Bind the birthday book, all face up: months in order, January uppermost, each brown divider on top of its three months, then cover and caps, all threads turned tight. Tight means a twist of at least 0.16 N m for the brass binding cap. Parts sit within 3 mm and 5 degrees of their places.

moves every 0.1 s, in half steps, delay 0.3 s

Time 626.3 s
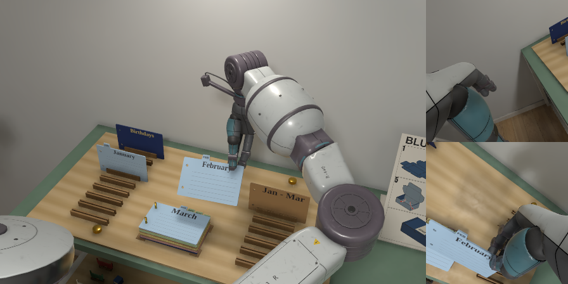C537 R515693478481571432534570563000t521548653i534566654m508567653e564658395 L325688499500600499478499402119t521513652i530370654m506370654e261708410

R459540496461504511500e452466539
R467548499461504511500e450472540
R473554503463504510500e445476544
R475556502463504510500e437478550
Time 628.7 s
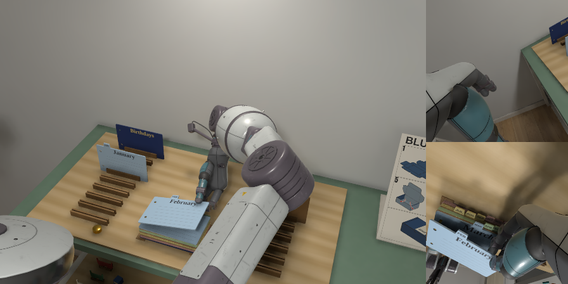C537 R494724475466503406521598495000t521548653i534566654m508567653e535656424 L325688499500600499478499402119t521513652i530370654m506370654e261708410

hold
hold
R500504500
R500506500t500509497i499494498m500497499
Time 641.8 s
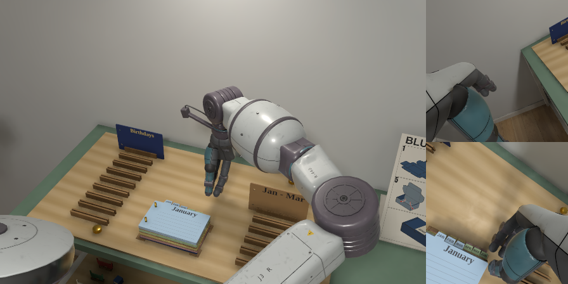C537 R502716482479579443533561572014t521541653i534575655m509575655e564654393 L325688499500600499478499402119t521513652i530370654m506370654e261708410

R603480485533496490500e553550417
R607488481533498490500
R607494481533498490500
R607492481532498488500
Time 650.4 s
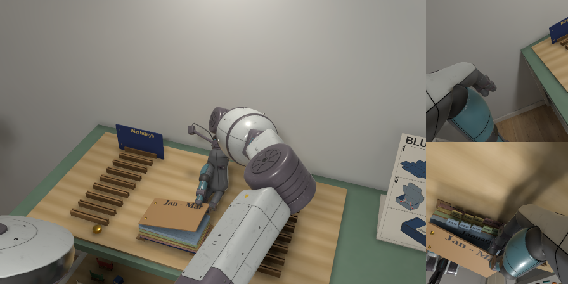C537 R494725475464504407524597495000t521547653i534565655m509567654e537657424 L325688499500600499478499402119t521513652i530370654m506370654e261708410

R500490500502500499500
R501492497514500496500t500500499i500501500m500502500
R499496494526500495500t500499500i500501500e535484469
R499496492532500494500t500495500i500506500m500506500e549488457
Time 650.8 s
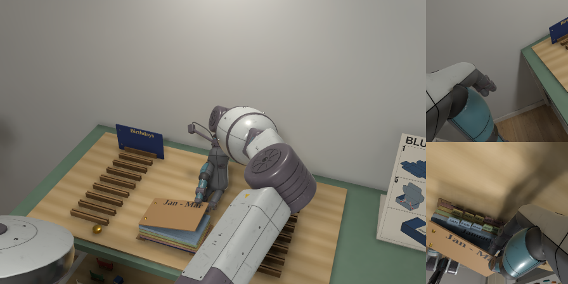C537 R494724475464504407524597495001t522545653i534566655m509567655e537657423 L325688499500600499478499402119t521513652i530370654m506370654e261708410

R499498492536500493500t500493500i500510500m500508499e552490450
R499498492538500492500t500496500i500508500m500506500e549484448
R499500492538498492500t500499500i500504499m500502500e546490451
R498500496536498493500t500501500e547498448
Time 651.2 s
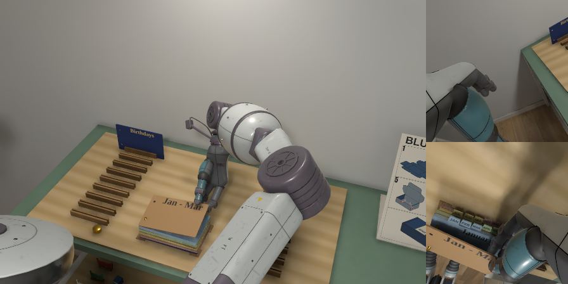C537 R494724474465522409528595513007t522543653i534569655m509571655e543654418 L325688499500600499478499402119t521513652i530370654m506370654e261708410

R502502499537498495500
R508502514537496495500t500501500e535502460
R510494533537496495500e527510473
R505472557536496493500e509500490
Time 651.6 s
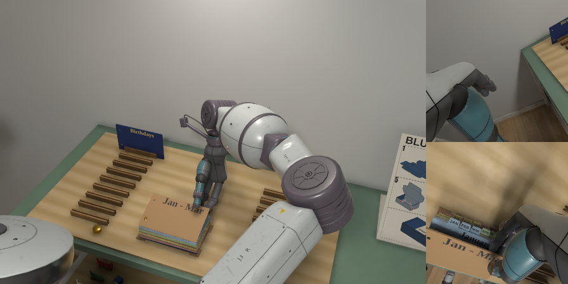C537 R494725473468548418532587538015t522540653i534575654m509576655e552652407 L325688499500600499478499402119t521513652i530370654m506370654e261708410

R499446572535496491500e486476504
R492430580536496488500e483480510
R489432579536496486500e482490514
R482440582536496486500
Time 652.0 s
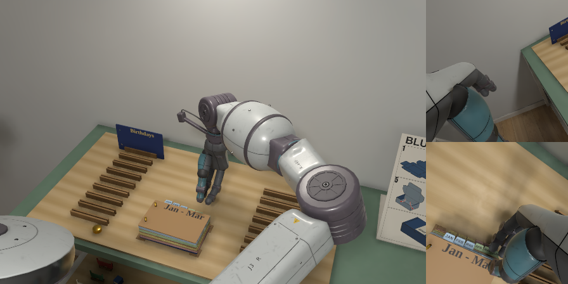C537 R496722482474569433534572561014t522541653i534575654m509575655e557653402 L325688499500600499478499402119t521513652i530370654m506370654e261708410

R472450585535494489500
R457464585533494490500
R443476582533496490500e454476534
R434486582530496489500e447480539
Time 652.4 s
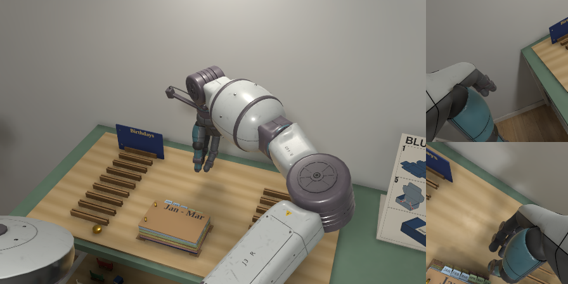C537 R493709500483586453538550578014t522541653i534575654m509575655e553649405 L325688499500600499478499402119t521513652i530370654m506370654e261708411

R431490581530496489500e444482540
R430496579531496491500e445488540
R430494579531498491500e441488539
R430494579529498491500e437492541
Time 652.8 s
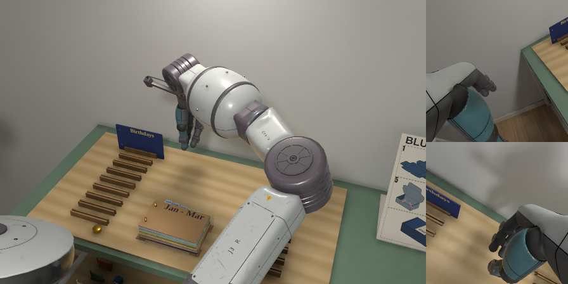C537 R481704519491596472537529588014t522541653i534575654m509575655e543644412 L325688499500600499479499402119t521513652i530370654m506370654e261708411

R430496579529496491500e437496541
R432510569526496490500e441504539
R437526556523498492500e447508534
R450540535517498495500
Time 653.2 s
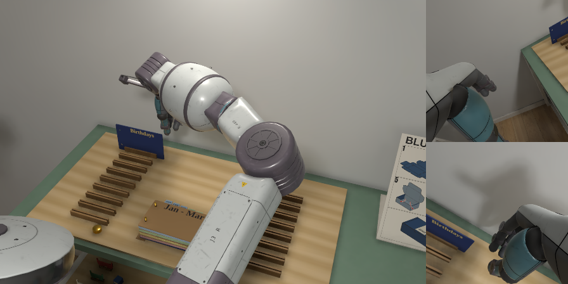C537 R467703537497600493537508593014t522541653i534575654m509575655e530642421 L325688499500600499478499402119t521513652i530370654m506370654e261708411

R466538517512498497500
R483526505
hold
hold
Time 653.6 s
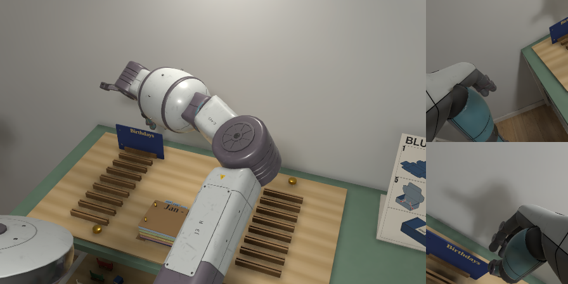C537 R456708547503600507534493594014t522541653i534575654m509575655e520643428 L325688499500600499478499402119t521513652i530370654m506370654e261708410

hold
hold
R500502500
R500504500
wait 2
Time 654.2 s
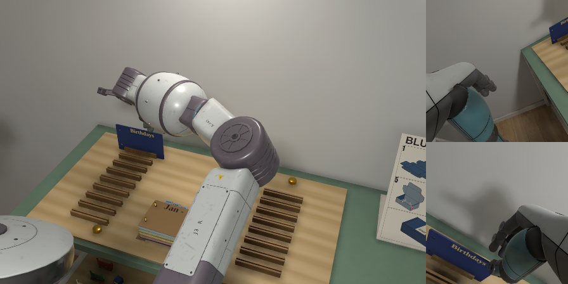C537 R454710548503600508534491594014t522541653i534575654m509575655e519645429 L325688499500600499478499402119t521513652i530370654m506370654e261708410

hold
R501520502
R503540503
R503546503e501514506
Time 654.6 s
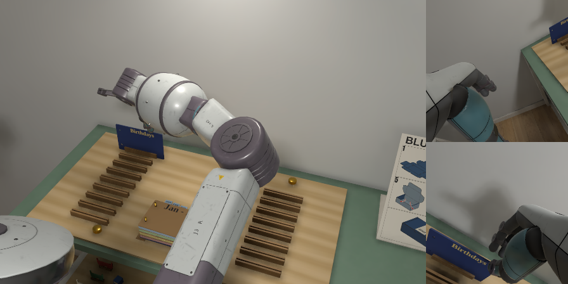C537 R454710548503600508534492594014t522541653i534575654m509575655e519645429 L325688499500600499478499402119t521513652i530370654m506370654e261708410

R501532502
R497514499
hold
R500500500
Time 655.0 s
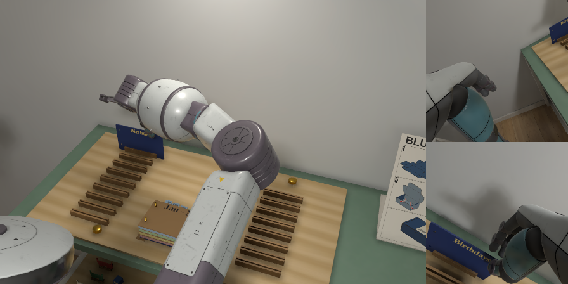C537 R455717548503600508534492594014t522541653i534575654m509575655e519648430 L325688499500600499478499402119t521513652i530370654m506370654e261708410

Rt500501500m500498500
Rt500504500i500496500m500495500
Rm500495500
Rt500504500m500495500
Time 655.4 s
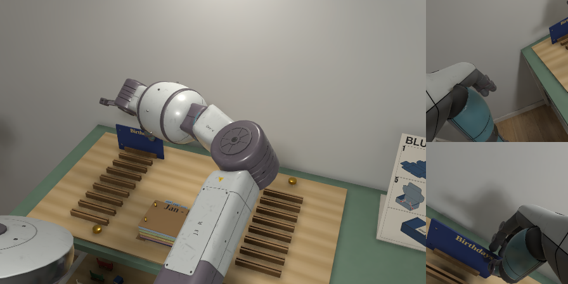C537 R454719548503600508534492594014t522541653i534575654m509575655e519648431 L325688499500600499478499402119t521513652i530370654m506370654e261708410

Rt500504500i499496500m500495500
Rt500504500i500496500m500495500
Rt500504500i500496500m500496500
Rt500499500i500496500m500500499
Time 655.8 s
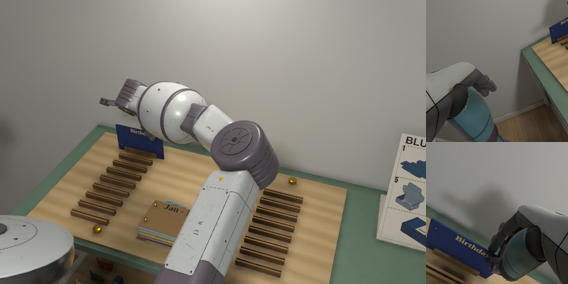C537 R454719548503600508534492594006t522545653i534572654m509570655e519648431 L325688499500600499478499402119t521513652i530370654m506370654e261708410

R500502500t500501499i500499500m500498499
Rt500507498i499499499m499495498
Rt501513496i499497498m499493497
Rt501516495i498495498m499492497
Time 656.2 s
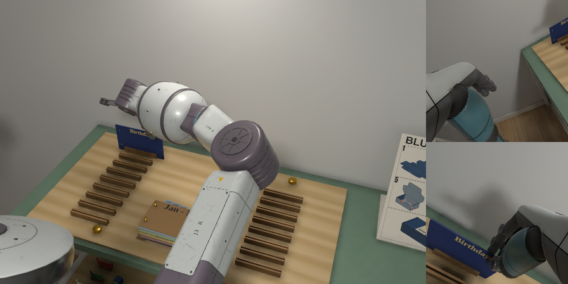C537 R454719548503600508534492594001t522546654i534568655m510567655e519648431 L325688499500600499478499402119t521513652i530370654m506370654e261708410

Rt501514495
hold
Rm499492496
hold
R500496500
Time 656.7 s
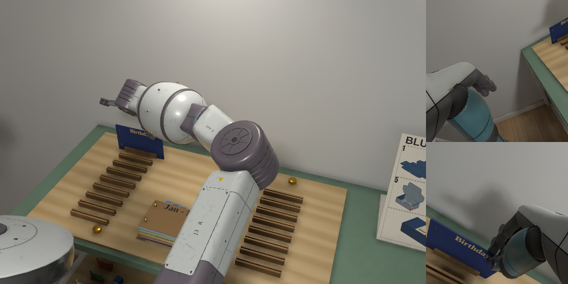C537 R454719548503600508534492594000t522548653i533567654m509566655e519648431 L325688499500600499478499402119t521513652i530370654m506370654e261708410

R502472499
R504440498
R516412493e506462480
R529400487e513454470
R540396482e523462468
R545402478496502502500e534488474
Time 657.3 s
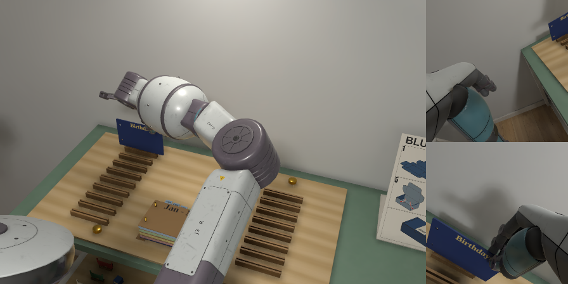C537 R455711548503600508534492594000t522548653i533567654m509566655e519647430 L325688499500600499478499402119t521513652i530370654m506370654e261708410

R545426463485502505500e536498477
R541462445472502506500
R536490434464502507500
R531504432461504511500
